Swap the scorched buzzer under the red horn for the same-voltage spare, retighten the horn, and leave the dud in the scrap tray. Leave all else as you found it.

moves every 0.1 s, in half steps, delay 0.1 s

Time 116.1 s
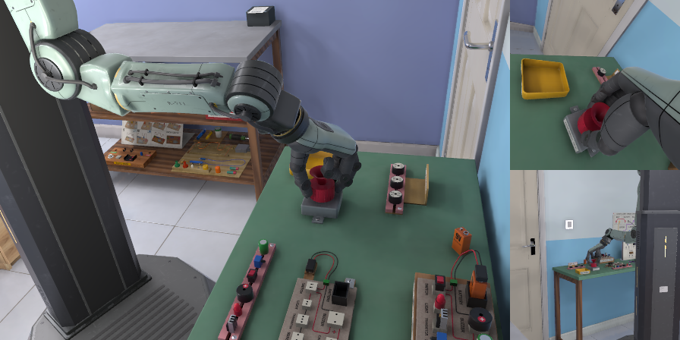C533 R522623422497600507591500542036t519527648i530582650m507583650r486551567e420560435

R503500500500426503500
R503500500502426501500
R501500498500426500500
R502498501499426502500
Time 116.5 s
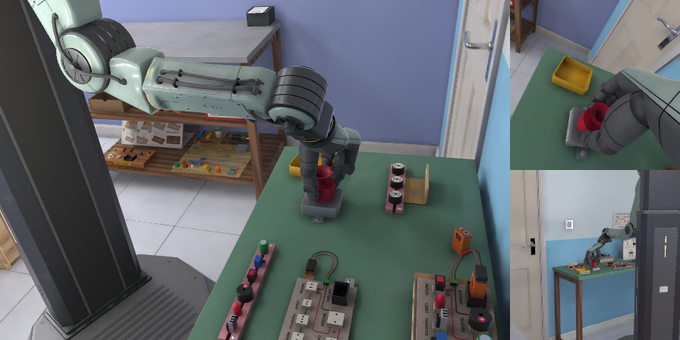C533 R522623422493600504555500584036t519527648i531582650m507583650r486551567e436554427

R502498501499426502500
R503498500500426503500
R502498501499428502500
R502496501499428502500
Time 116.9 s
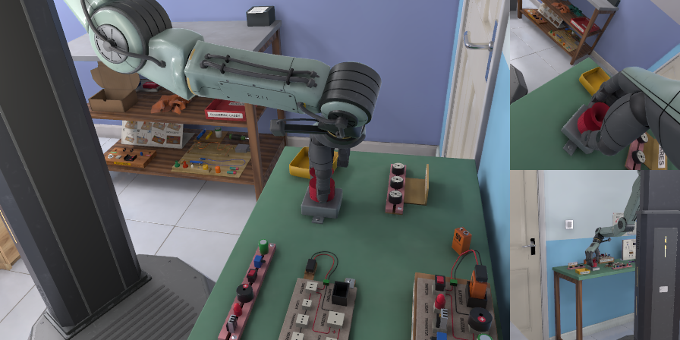C533 R521622422492600500502500600036t519527648i531582650m507583650r486551567e454545422

R502496501499426502500
R502496501499426502500
R502494501500430500500
R502494501500440500500
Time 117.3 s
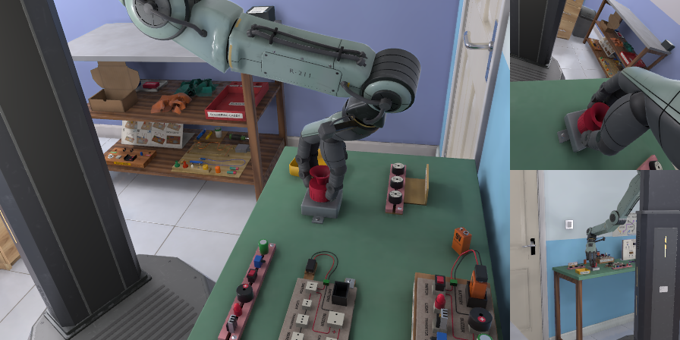C533 R521622421493600496448500586036t519527648i531582650m507583650r486551567e469534423

R502494501497456500500
R502492501497474500500
hold
hold
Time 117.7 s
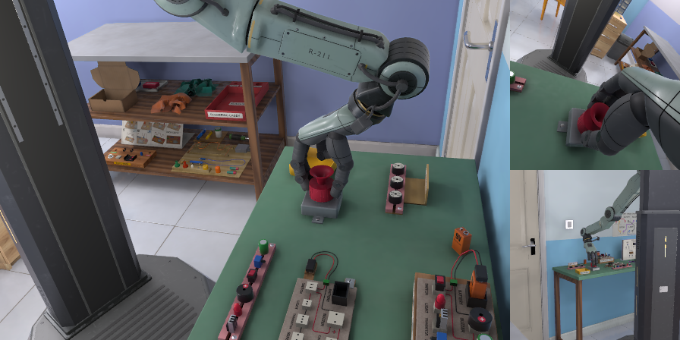C533 R521622421495600494423500563036t519527648i531582650m507583650r486551567e475529426

Rt502535489i498483495m500483493
R502494501500498500500t501515497i499493499m500493498
Rt500499500i500501500m500500501
Rm500501500
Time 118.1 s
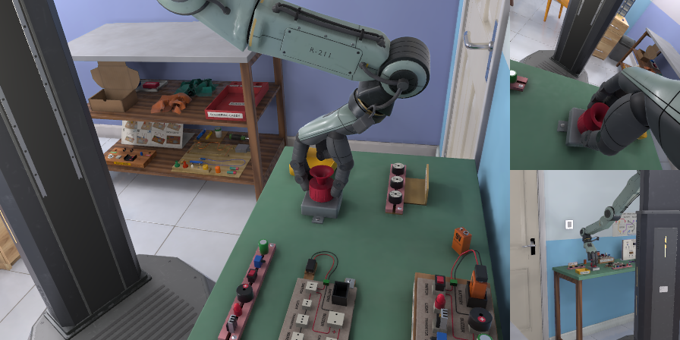C533 R521622421495600493422500563037t519527648i531582650m507583650r486551567e476528426

Rt499500500
Rt499500500i500500499m500500499
Rt500498500i500501500m500502500
Rt500495500i500506500m500506500r500499502
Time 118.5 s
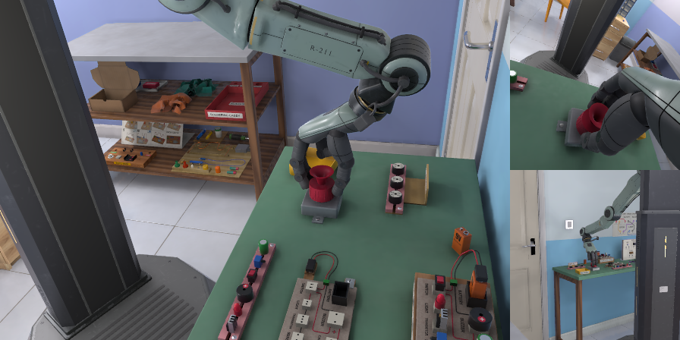C533 R522621422495600493422500562042t519524649i531585650m507585650r486551567e476528427

Ri499508500m500507499r500499506
Rt500497500i500506500m501504500r500498509
Rt501500500i500502500r500498508
Ri500499500m501500500r500499506
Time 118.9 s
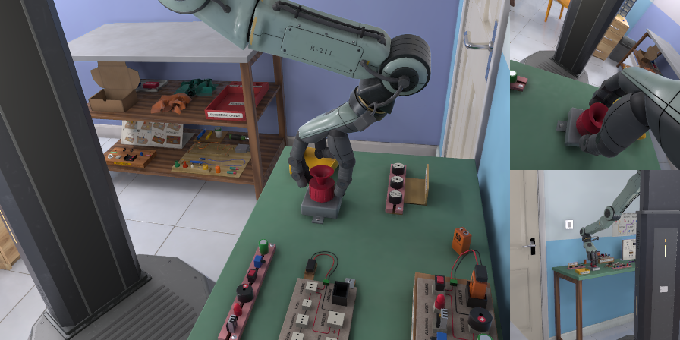C533 R522621422495600493422500562053t519520649i531592650m508591650r486549574e476528427

hold
R500500500500508500500t500501500r500500502
R500500500500520500500
R501500498500538500500
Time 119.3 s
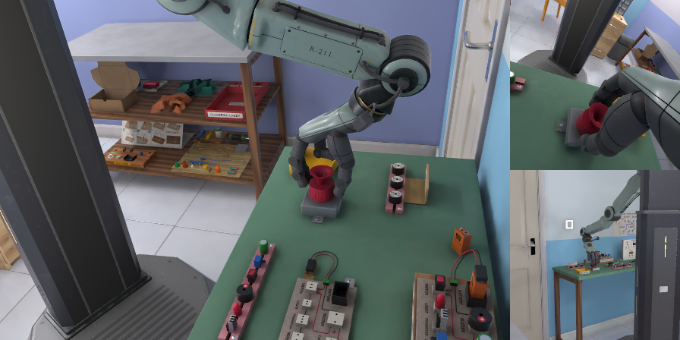C533 R522621422495600494425500566051t520521649i530591650m508591650r486549579e476528426

R500500497500556500500
R498500499500568500500
R498502499500572500500
R498502499500572500500
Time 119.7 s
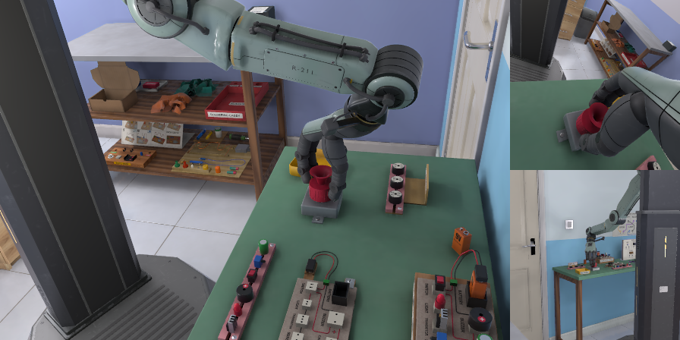C533 R522621422492600496460501592051t520521649i530591650m508591650r486549579e468535423

R498500499501574498500
R498500499501574498500
R498502499500572500500
R498502499500574500500
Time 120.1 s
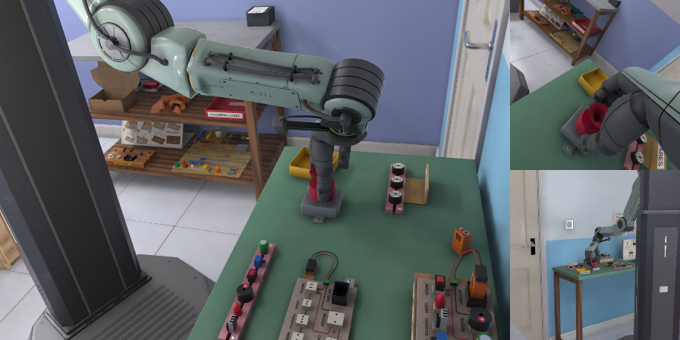C533 R522621421491600501514501599051t520521649i530591650m508591650r486549579e452546422

R498502499501574498500
R498502499500572497500
R498502499498572499500
R498502499500574500500
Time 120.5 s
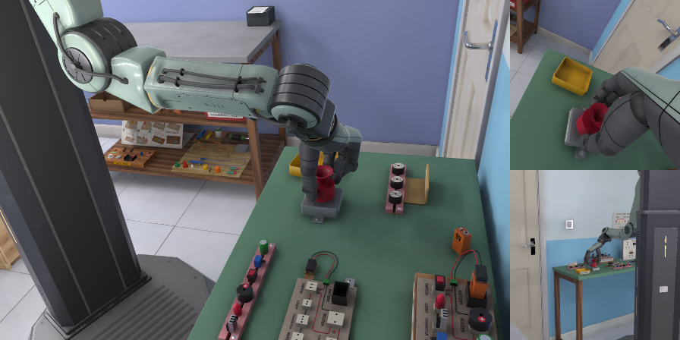C533 R522622421493600505565501576051t520521649i530591650m508591650r486549579e435555427

R498502499500574500500
R497502500498570499500
R499500502498566499500
R500500500498560499500
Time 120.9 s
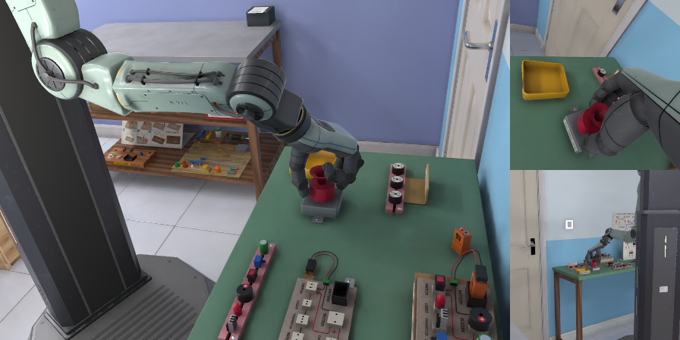C533 R521622421496600509595501531051t519521649i530591650m508591650r486549579e419560435

R500502500498556499500
R498502499498554499500
R497502500497550500500
R499502502497548500500
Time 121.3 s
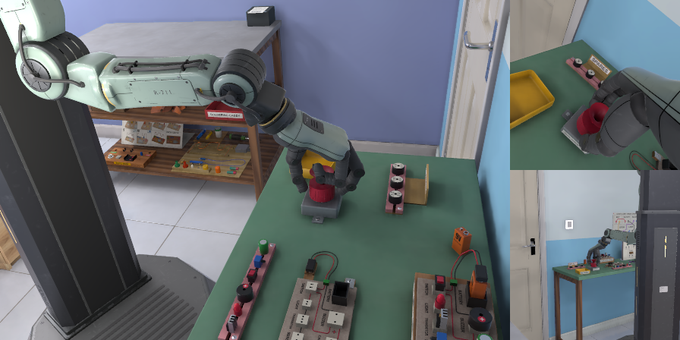C533 R522622421501600509599501488051t519521649i530591650m508591650r486549579e409561440

R499500502500548500500
R500500500500548500500
R500500500500550500500
R499500502500550500500
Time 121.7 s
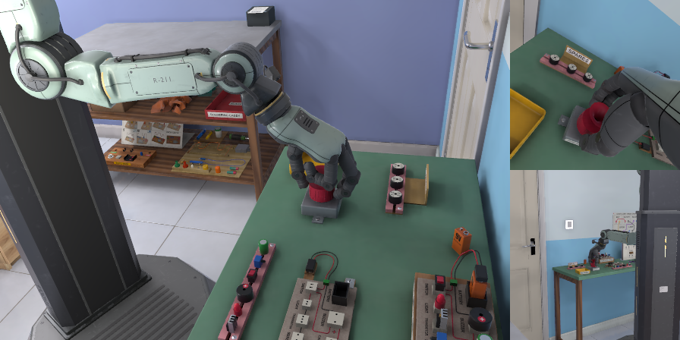C533 R521622421503600508588501453051t519521649i530591650m508591650r486549579e406561442

R499500502500550500500
R502502501500552500500
R502502501499554502500
R500500500499560502500
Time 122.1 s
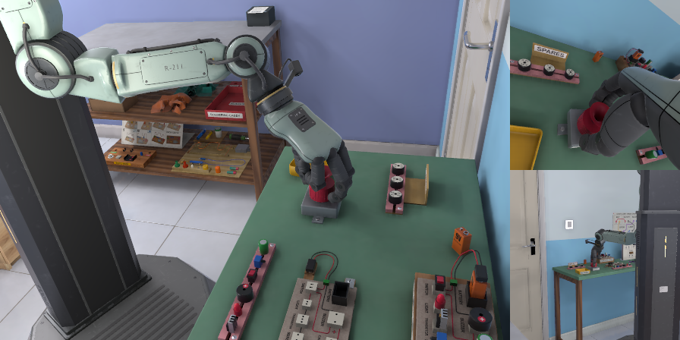C533 R521622421507600506563501423051t519521649i530591650m508591650r486549579e408561442

R500500500500566500500
R500500503500568500500
R500502503500570503500
R502502501500574503500
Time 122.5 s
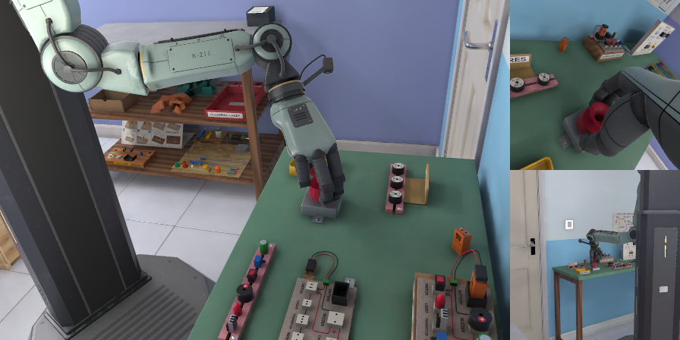C533 R521622421509600502519500402051t519521649i530591650m508591650r486549579e419560444

R502500501502574501500
R500500500502574501500
R499502502500574503500
R500500503502574504500
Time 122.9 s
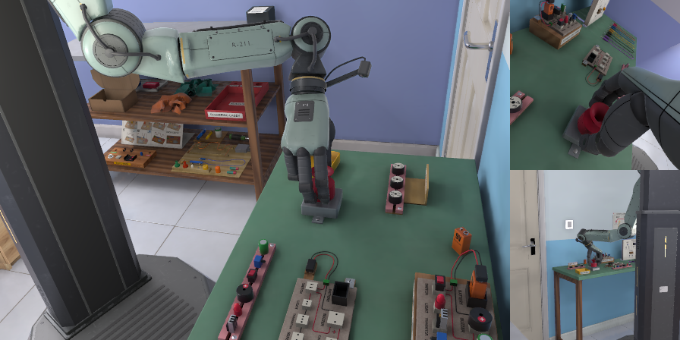C533 R522622421509599497463500407051t519521649i530591650m508591650r486549579e436556446

R502500501503574502500
R503500500502572501500
R500500500502572501500
R500500500502572501500
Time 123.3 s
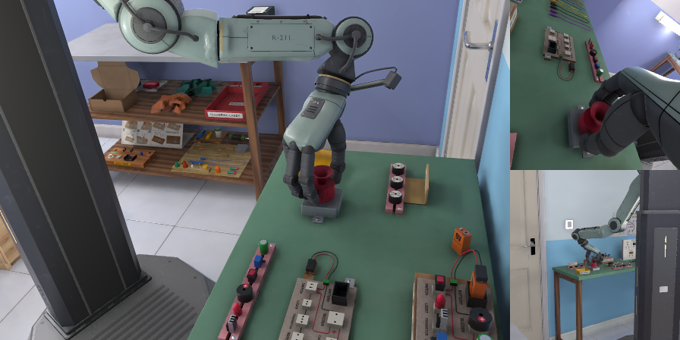C533 R522622422506599492419500441051t519521649i530591650m508591650r486549579e455547445

R500500500503568502500
R500500500504552501500
R500500500503534500500
R500500500503518500500
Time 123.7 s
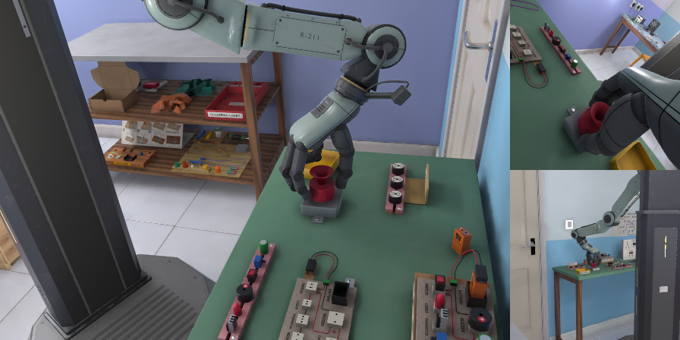C533 R521623422502600491402500481051t519521649i530591650m508591650r486549579e469537441

hold
hold
Rt500501500i500499500m500499500
Rt500505500i500496500m500496500
Ri500495500m500495500
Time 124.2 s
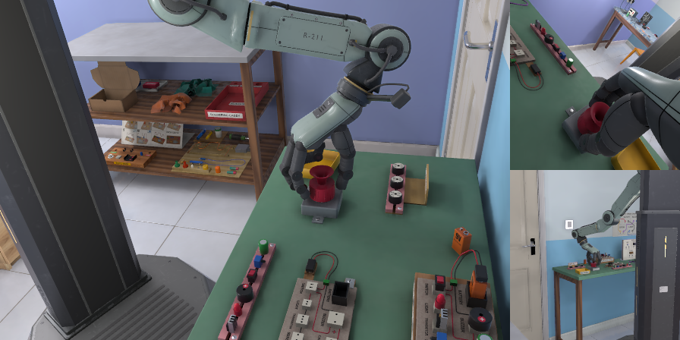C533 R522622421502600492401501486051t520521649i530591650m508591650r486549579e470535439

Rt500505500i500495500m500495500
Rt500504500i500495500m500495500
Rt500499500i500495500m500495500
Rt500504499i500499499m500498499
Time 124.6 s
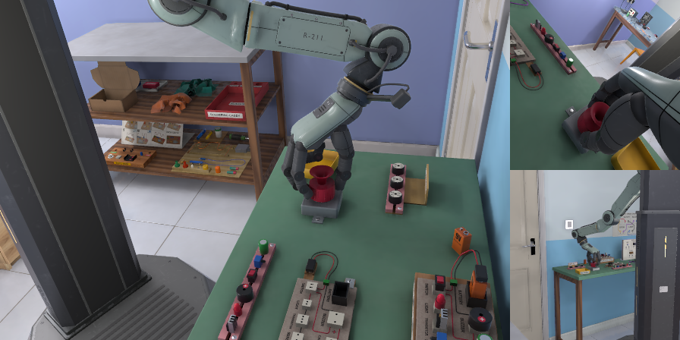C533 R522622422502600492401501486041t520525649i530586650m508586650r486549579e470535439

Rt501520495i499492498m499492497r500500498
Rt503536489i498485496m499485494r500500496
Rt504541486i498481495m499481493
Ri498481495r500500497
R499498502500492500500t504540486i498480495m500480493r500500497
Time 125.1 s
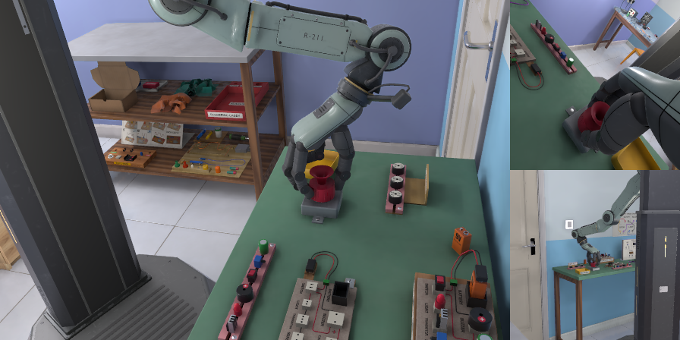C533 R522623421502600492401501486037t519528648i531584649m508584649r486549576e471535439

R499498502500482500500r500500497
R497498500500464500500r500501497
R498500499500446500500r500501497
R498500499497434500500
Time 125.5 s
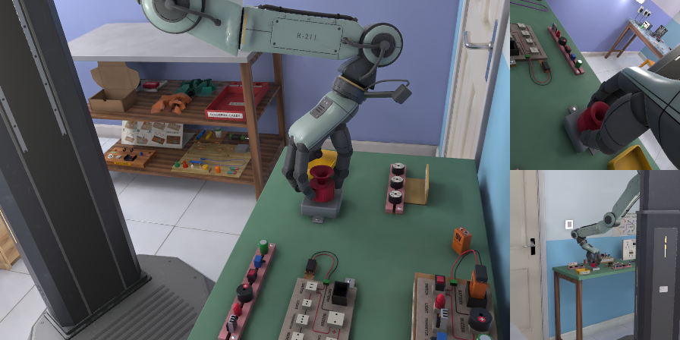C533 R522622422503600493406500466036t520528648i531583650m508584650r486549572e467538441

R497500500498430499500r500501497
R497500500498428499500
R498500499500428500500
R498500499500428500500r500501498
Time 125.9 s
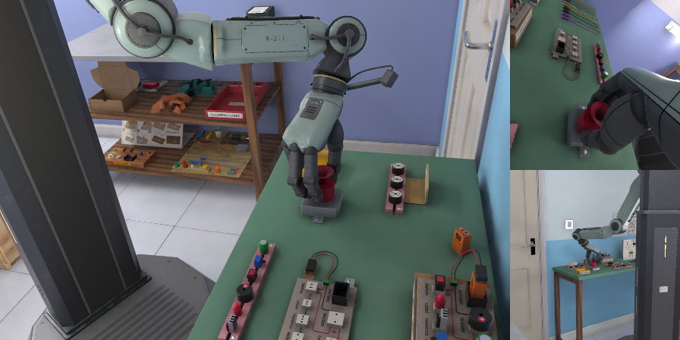C533 R522622422507600495436500423036t520528648i531583650m508584650r486550569e452548446

R498500499498428499500
R498500499498428499500
R498500499498428499500
R500500500498428499500
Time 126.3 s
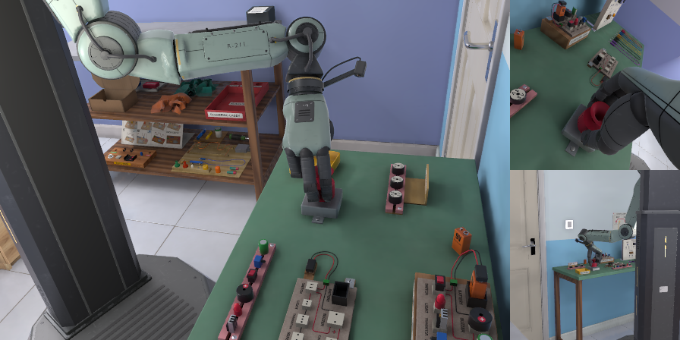C533 R521622422508600499486500401036t520528648i531583650m508584650r486551567e434556446

R501500498501428498500
R500500497501428498500
R500500500500430497500
R501500498500436497500
